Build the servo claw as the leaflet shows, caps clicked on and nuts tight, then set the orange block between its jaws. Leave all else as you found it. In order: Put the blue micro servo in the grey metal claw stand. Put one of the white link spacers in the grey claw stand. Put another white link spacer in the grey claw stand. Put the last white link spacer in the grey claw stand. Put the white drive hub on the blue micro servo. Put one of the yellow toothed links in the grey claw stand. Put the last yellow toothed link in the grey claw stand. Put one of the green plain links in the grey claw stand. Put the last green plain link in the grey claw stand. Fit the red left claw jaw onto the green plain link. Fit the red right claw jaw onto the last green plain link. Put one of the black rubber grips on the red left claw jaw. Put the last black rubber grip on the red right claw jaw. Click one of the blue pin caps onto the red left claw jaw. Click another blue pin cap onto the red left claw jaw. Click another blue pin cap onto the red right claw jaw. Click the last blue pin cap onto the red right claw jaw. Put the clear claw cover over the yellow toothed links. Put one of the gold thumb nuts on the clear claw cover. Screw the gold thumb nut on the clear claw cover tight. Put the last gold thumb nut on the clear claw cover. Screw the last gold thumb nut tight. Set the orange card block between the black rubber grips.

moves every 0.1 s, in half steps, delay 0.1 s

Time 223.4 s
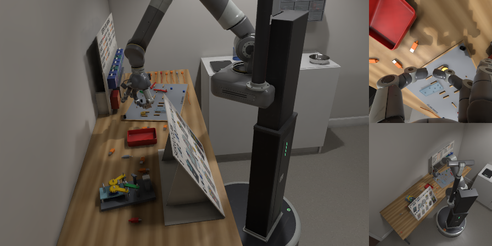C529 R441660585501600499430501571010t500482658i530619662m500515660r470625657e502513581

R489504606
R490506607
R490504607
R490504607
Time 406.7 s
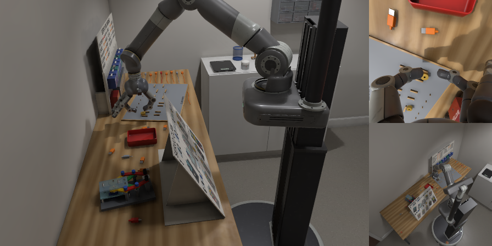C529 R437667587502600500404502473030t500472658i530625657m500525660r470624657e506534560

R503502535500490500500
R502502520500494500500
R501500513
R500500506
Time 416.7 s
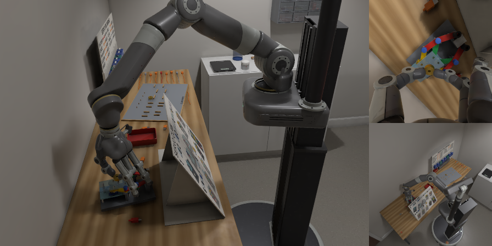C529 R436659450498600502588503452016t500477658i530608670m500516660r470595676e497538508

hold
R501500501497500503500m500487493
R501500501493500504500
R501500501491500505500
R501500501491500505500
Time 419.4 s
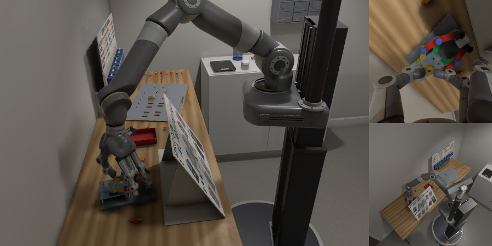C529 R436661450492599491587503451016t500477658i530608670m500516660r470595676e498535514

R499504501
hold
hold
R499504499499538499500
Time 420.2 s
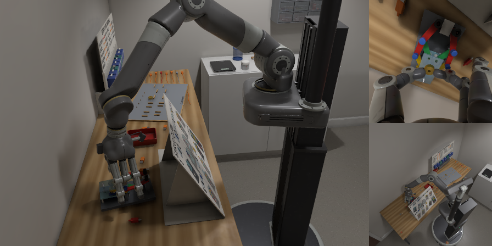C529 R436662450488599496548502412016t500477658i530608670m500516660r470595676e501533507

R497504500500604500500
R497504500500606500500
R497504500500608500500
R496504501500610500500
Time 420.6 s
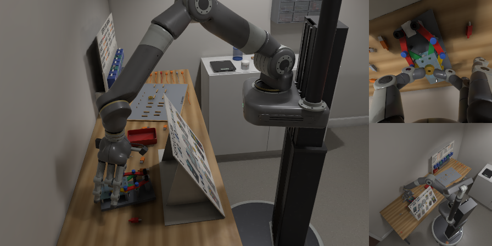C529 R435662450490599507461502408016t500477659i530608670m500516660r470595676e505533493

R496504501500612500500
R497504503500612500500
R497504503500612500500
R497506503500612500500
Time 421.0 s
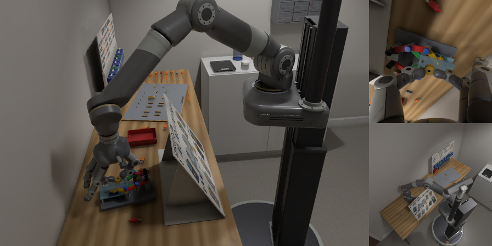C529 R435662450498599512409503459016t500477659i530608670m500516660r470595676e506537486

R498506504500612500500
R498504504501612501500
R500504503501612501500
R500506503500612500500
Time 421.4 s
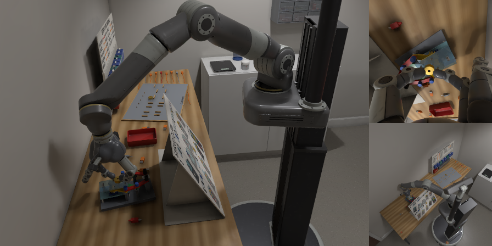C529 R435662451507599510409502542016t500477659i530608670m500516660r470595676e506541481

R500506503500612500500
R501504501500612500500
R501504501500612500500
R501506501501612499500
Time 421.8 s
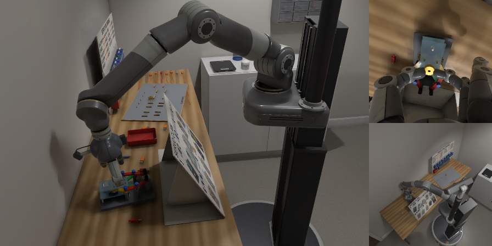C529 R436662451512599500473503596016t500477659i530608670m500516660r470595676e506542479

R503504500501612499500
R503506500501598499500t500505498m500491495
R500506500500554500500t500501500m500498499
R500504500t500499500m500501500
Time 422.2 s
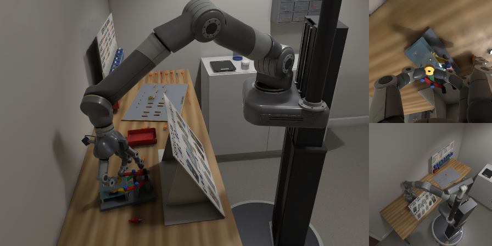C529 R436662451509599491547503588016t500477659i530608670m500516660r470595676e510540476

Rt500497500m500502500
R500504500503488503500t500495500m500504500
R500502500506450516500t500494500i500502499m500507500r500504498
R499498499505414523500i500508494m500506500r500515492
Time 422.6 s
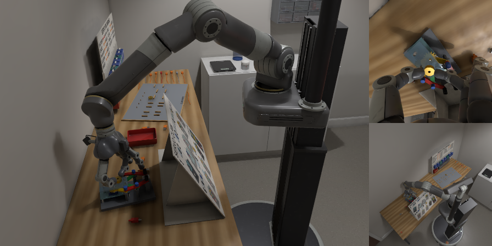C529 R436663451505600495532503595024t500473659i530608670m500520660r470595676e512538475

R500496497502400514500t500500499i500507495r500517491
R499498501501400504500i500512490r500520488
R497500500500400500500r500516489
R499500499500400500500i500509493r500511491
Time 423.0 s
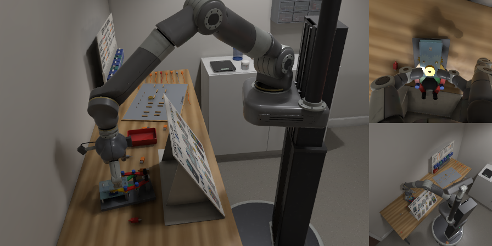C529 R435662451501600497465503594028t500472658i530615665m500524660r470616664e511536479

R500500500500398500500t500501500i500508493
R499500501500400500500r500503497
R497500500500400500500r500503497
R500498497499400499500i500503497r500503497
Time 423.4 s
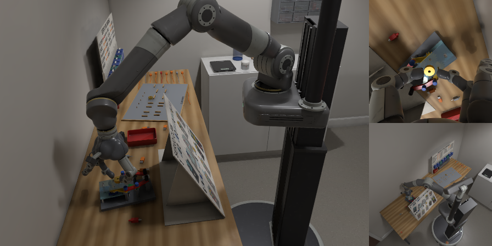C529 R435662451502600499405502532027t500473658i530619662m500524660r470620661e506536487

R501498499499400499500r500503497
R500500500500398500500i500506494r500503497
R500500497500400500500r500503497
R500500497500400500500r500503497
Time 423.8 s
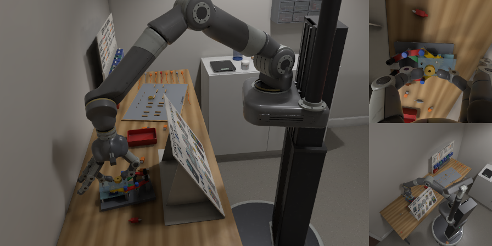C529 R435662450503600501410503456027t500473658i530618663m500524660r470618663e503537492

R501500499500400500500r500507494
R503500500500400500500
R503500500500400500500r500508493
R503500500500400500500t500505500m500495500r500503497
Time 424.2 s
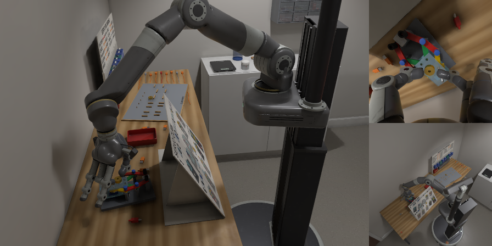C529 R436662450501600503468503405027t500473658i530619662m500524660r470624658e500537497

R503500500500400500500
R501500501500412500500m500495500
R500500500500452500500t500499500m500495500
Rm500495500
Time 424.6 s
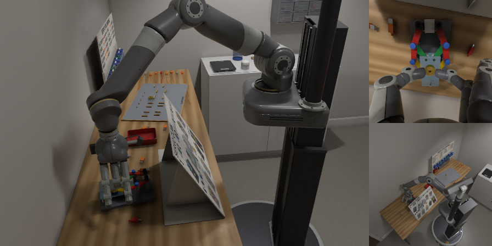C529 R436662450499600503526503403018t500477658i530619662m500519660r470625657e499538501

Rm500495500
R499500501500516500500t500501499i500505495m500499499r500499501
R498500504500558500500t500503499i500503497m500497498r500496504
R497500503500596500500i500501499r500493506
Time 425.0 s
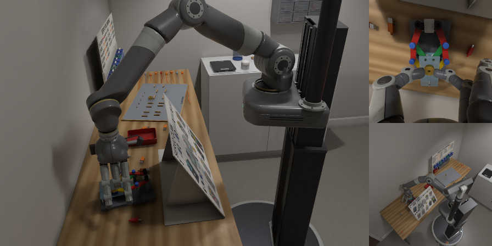C529 R436662450500600503517503402017t500476658i530619662m500517660r470624657e499538501

R499500501500612500500t500504499i500501499m500494498
R499500501500614500500i500501500m500493497
R499502501500612500500t500505499i500499500r500494504
R499502501500612500500t500505498i500499501m500492496r500493505
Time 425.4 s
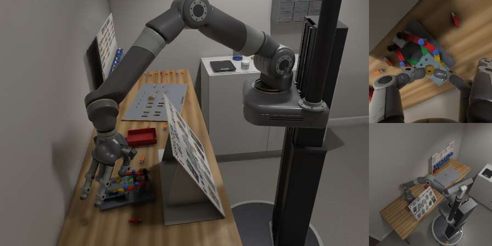C529 R435662450502600502437503422017t500477658i530617664m500517660r470618663e501537496

R499502501500612500500t500506498i500495504m500491496r500492506
R500502503500612500500t500506497i500493505m500490495r500492505
R500502503500612500500t500507497i500496503r500493504
R500502503500612500500i500499501m500489495r500494503
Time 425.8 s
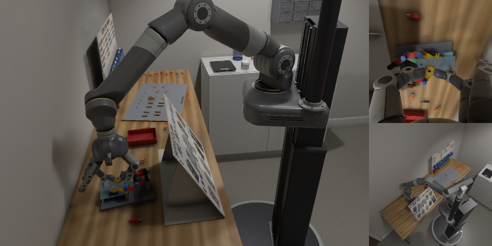C529 R435662451503600500400503498017t500477658i530611668m500517660r470608670e504537490

R501502501500612500500i500497502m500488494r500493504
R501502501500612500500t500508496i500498502r500492504
R501502501501612501500
R501502501503612500500i500500499r500495502e520498471
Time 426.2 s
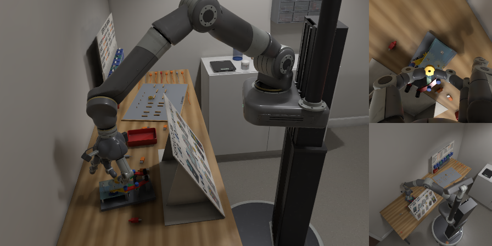C529 R435662451502600497435504576017t500477658i530608670m500517660r470599674e508536484

R503502500501612499500i500498501r500497502
R501502499500612500500i500495503
R501502499500612500500i500493504r500498501
R501502499500596500500
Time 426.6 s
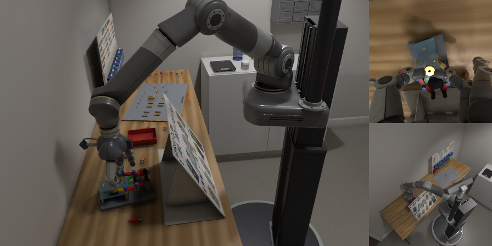C529 R436662451499600497516503599017t500477658i530605672m500517660r470596676e512535477

R500502500501554499500
Ri500497501
R500502500501500501500
Ri500497501
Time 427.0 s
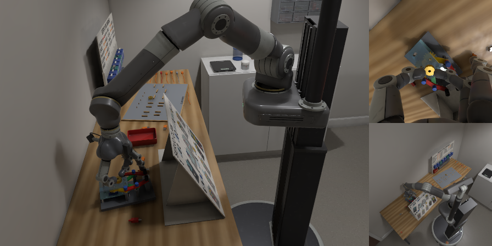C529 R436662451499600497549503587017t500477658i530599674m500517660r470594676e515536472

Ri500496502
Rt500505497i500498501m500492496
Rt500501499i500501500m500498499
Rt500499500m500501500
Rt500497500i500502499m500503500
R499502501500484500500t500496500m500504500
R497500500500442500500t500496500m500505500
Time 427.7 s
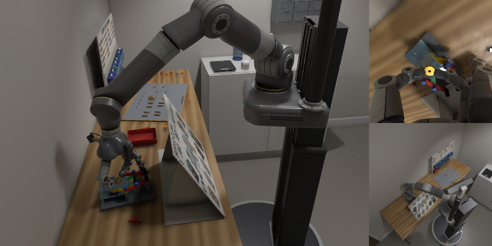C529 R436662451498600498549503587018t500476658i530598675m500518660r470594676e516536472

R497498500500404500500t500498500i500508496m500505500r500509496
R499498501499390499500i500516490m500503500r500519490
R499500501499388499500i500516490r500520489
R497500500500386500500t500501500i500515490r500515490
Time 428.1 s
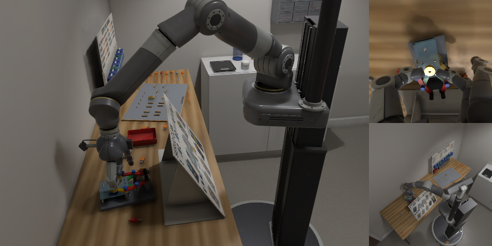C529 R436662451501600497477503597027t500473658i530609669m500524660r470607670e510535481

R499500499500388500500t500501500i500512491r500510492
R499500499500388500500i500508493r500509493
R499500499500388500500i500505496r500507494
R500500500500390500500
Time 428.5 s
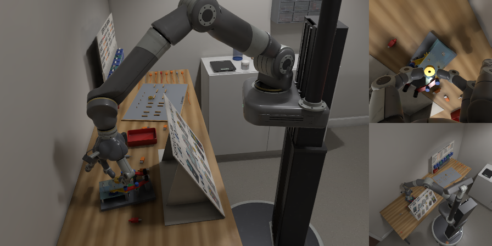C529 R435662451502600498416503554027t500474658i530622660m500524660r470620661e507536486

R501500499500388500500
R501498499500388500500r500501499
R501498499501390499500
R501500499501390499500
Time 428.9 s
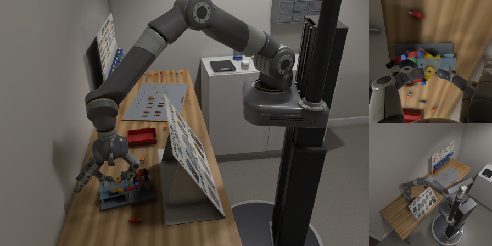C529 R435662450502600501405502470027t500474658i530624657m500524660r470624658e503537492

R500500497500388500500
R500500500500388500500
R503500500500388500500t500505500m500495500
R503500500500390500500
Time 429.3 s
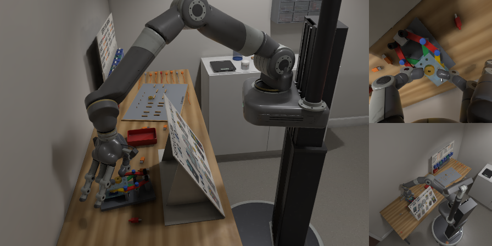C529 R435662450501600503472503404027t500474658i530624657m500524660r470624657e500538499

R501500501500404500500m500495500
R500500500500446500500t500499500m500495500
Rm500495500
Rt500500499m500498499
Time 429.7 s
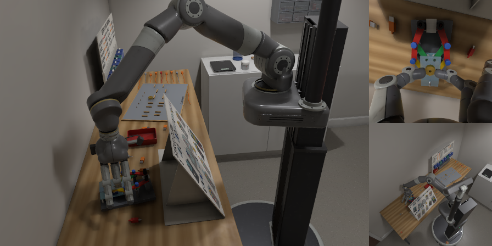C529 R436662450499600503527503404018t500477658i530624657m500519660r470624657e498538502

R500500503500512500500t500503498i500497502m500496497r500496503
R500500503500552500500i500496504r500493506
R499500501500594500500t500504499i500494505m500495498r500492506
R497500500500612500500t500504499i500492506m500493497r500493505
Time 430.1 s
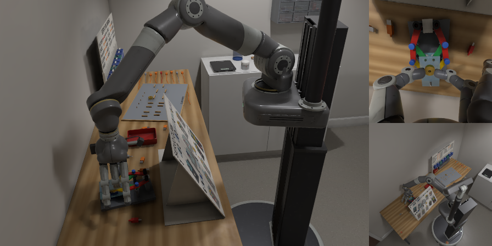C529 R436662450500600503510503401018t500477657i530622659m500518660r470621660e499538501

R499500501500612500500t500505499i500493505r500492506
R499500501500612500500t500505498i500493505m500492496r500494504
R499500501500612500500t500505498i500492505m500491496r500493504
R499502501500612500500t500506497i500492505m500490495r500492505
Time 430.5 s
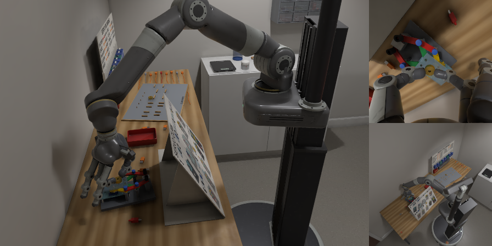C529 R435662450502600502431503428017t500477658i530614665m500518660r470612667e501537495

R499502501500612500500i500492505r500494504
R500502503500612500500t500507497i500492504m500489495r500495503
R500502503500612500500i500492504r500493504
R501502501501612501500t500508496i500493504m500488494r500493504
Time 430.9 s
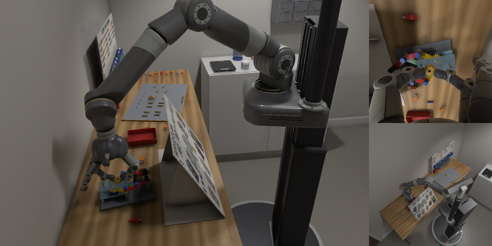C529 R435662451504600499402504518017t500477658i530602672m500518660r470603672e505536488

R501502501501610501500
R501502501500612500500i500496502r500496502
R501502501500612500500
R501502501501612501500
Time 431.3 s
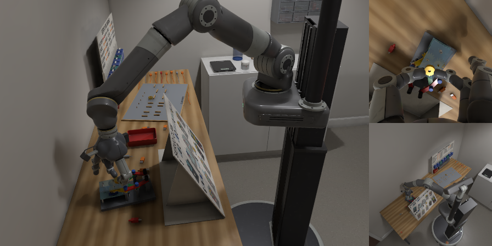C529 R436662451502600497441504581017t500477658i530597675m500518660r470597675e508536483

R501502499501612501500
R501502499501612499500i500499500r500498501
R500502500501600499500
R500502500500558500500
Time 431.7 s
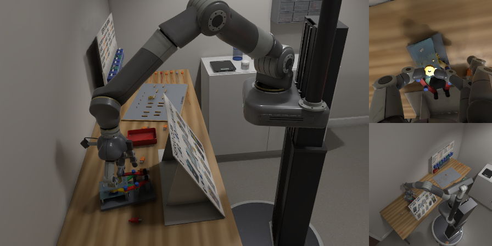C529 R436662451499600497534503594017t500477658i530595676m500518660r470596676e515536473

R500502500500518500500
hold
hold
Rt500505498m500491496
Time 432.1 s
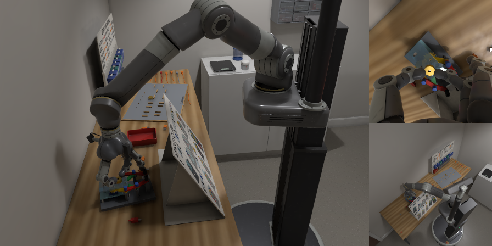C529 R436662451499600497549503587017t500477658i530594676m500518660r470595676e516537472

R499502501500498500500t500502499m500497499
Rt500499500m500501500
R499502501500490500500t500497500m500503500
R499502501500450500500t500496500m500504500
R499500501500410500500t500496500m500505500
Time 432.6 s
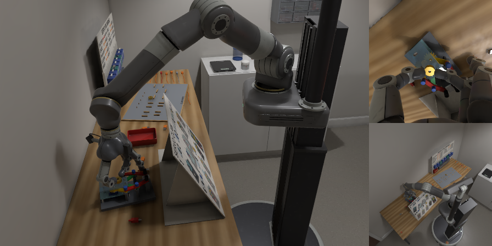C529 R436663451499600497533503594021t500475658i530594676m500520660r470595677e514536474

R497498500500392500500t500498500i500510495m500504500r500510495
R497498500500388500500i500520489r500517491
R499498499500386500500r500519489
R499500499500388500500i500518488r500516489
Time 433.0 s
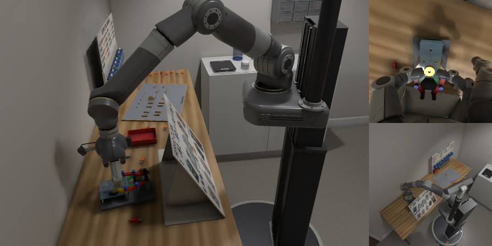C529 R435662451501600498460503592027t500473658i530608669m500524660r470607671e510536480

R499500499499388499500i500511492r500512491
R499500499499388499500t500501500i500509493r500510492
R500500500500388500500i500505496
R501500499500388500500r500503497
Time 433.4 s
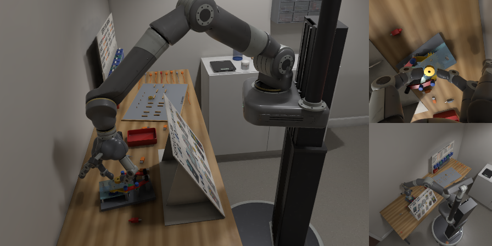C529 R435663451503600500402503518027t500474658i530623658m500524660r470623659e505536488

R500498497500388500500
R500500497500388500500i500501499r500501499
R501500499500390500500r500504496
R503500500500390500500
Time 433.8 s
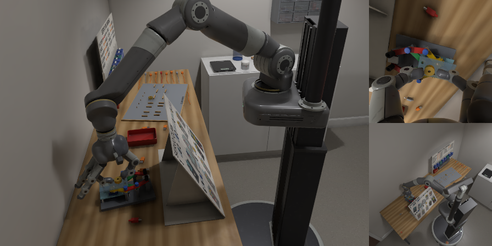C529 R435662450502600502423503436027t500474658i530624657m500524660r470622660e502537494

R503500500500388500500r500504496
R501500499500388500500t500504500m500496500r500502498
R501500499500390500500t500505500m500495500
R501500501500398500500m500495500
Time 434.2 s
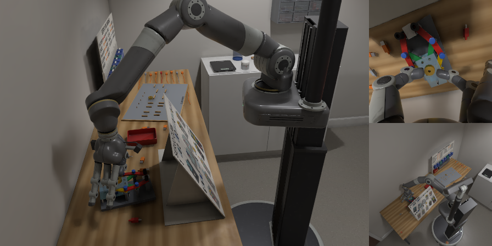C529 R436662450500600503499503400022t500476658i530625657m500521660r470621660e499538500

R501500501500436500500t500499500m500495500r500503497
R500500500500478500500m500495500
Rt500500499m500498499
R500500500500508500500t500503498i500496504m500496497r500502498
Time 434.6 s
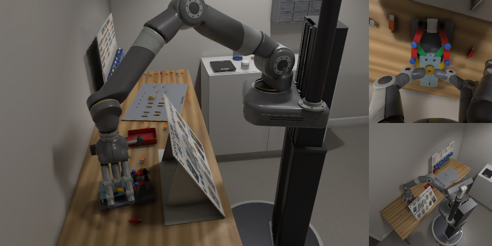C529 R436662450499600502528503404018t500476658i530625657m500517660r470621661e498538502

R499500501500546500500t500503499i500493506r500499500
R499500501500588500500t500504499i500493506m500495498r500499501
R499500501501608499500t500504499i500495504m500494498r500499501
R499500501500612500500t500505498i500494505m500493497r500499500
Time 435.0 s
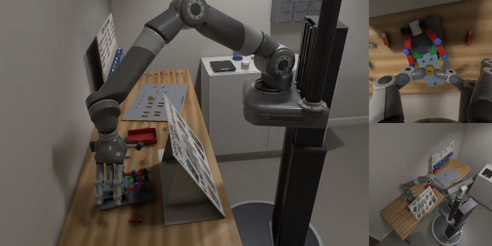C529 R436662450501600503483503402017t500477658i530619662m500518660r470617664e499538499

R499500501500612500500i500493505m500492497r500498501
R499500501500614500500t500506498m500491496r500497502
R499500501500612500500t500507497i500497502r500492505
R500502503500612500500i500495503m500490495
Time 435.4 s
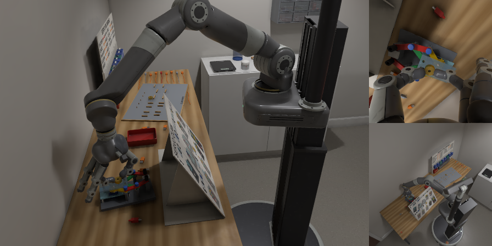C529 R435662450503600501408503460017t500477658i530611668m500517660r470613666e502537492

R500502503500612500500i500493504m500489495r500492505
R501500501501612501500t500508496i500493504m500488494r500492505
R501500501501612501500i500493504r500492505
R501502501500612500500i500493504r500492504
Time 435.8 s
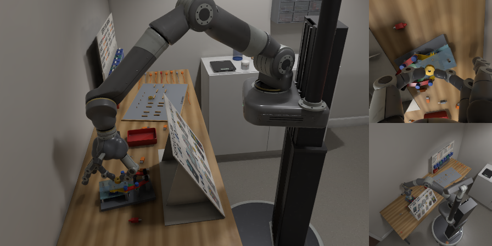C529 R435662451503600499406503535017t500477658i530605671m500517660r470604672e505536488

R501502501500612500500
R500502500500610500500i500495502r500496502
R500502500500612500500r500497501
R501502499501612499500i500497501r500497501
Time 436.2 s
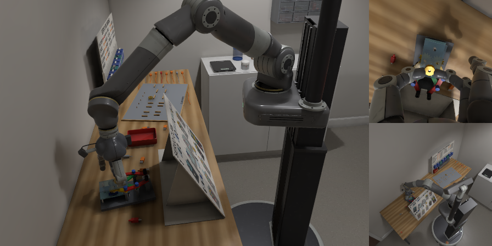C529 R436662451501600496477504597017t500477658i530597675m500517660r470597675e511535480

R501502499501612499500e523504466
R501502499503606500500
R500502500501568501500
R499502499500524500500
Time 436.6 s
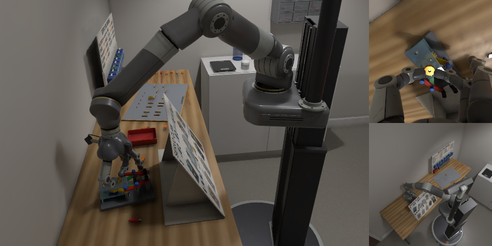C529 R436662451499600497545503589017t500477658i530596676m500517660r470594676e515536474

hold
hold
Rt500504498m500493497
Rt500501500m500499500
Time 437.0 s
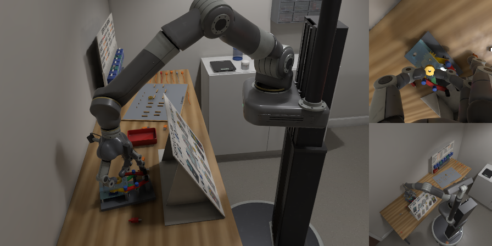C529 R436662451499600497549503587017t500477658i530596676m500518660r470594676e515536472

R499502501500496500500t500498500m500501500
R499502501500488500500t500497500m500503500
R499502501500450500500t500495500m500504500
R499500501500410500500m500504500
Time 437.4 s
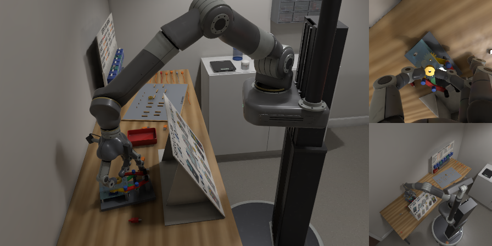C529 R436663451499600497541503591020t500476658i530596676m500519660r470594676e515536473

R497498503500390500500t500498500i500512494m500504500r500513494
R497498500500386500500i500517491r500517491
R499500499500388500500t500501500i500516490r500517490
R499500499500388500500i500515489r500516489
